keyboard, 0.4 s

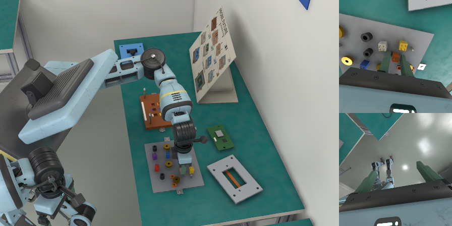R -287 990 620, 0 100 0, -29 0 -96, 110. L 56 1312 1034, 0 100 0, 14 0 -99, 26. Base. Camera 1337, 0 70 72, 100 0 0

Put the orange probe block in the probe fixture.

L> x26
